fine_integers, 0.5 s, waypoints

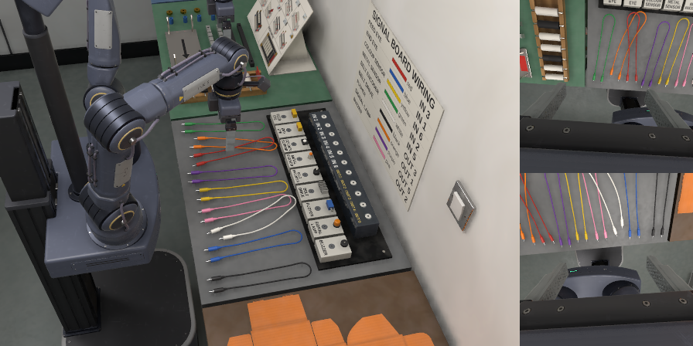R 369 -101 368, -5 0 -100, 0 -100 0, 110. L 429 292 387, 0 0 -100, 0 -100 0, 110. Base. Camera 213 -1123 1328, 16 66 -73, 98 -21 3
36900,-10058,36836,31383,-2,-716,11000,42885,29222,38715,31406,-1,-25,11000,0,0,0

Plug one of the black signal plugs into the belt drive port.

37983,-17276,27095,31039,27,-4658,2781,42911,29201,38730,31410,-2,-21,11000,-10,-10,-1
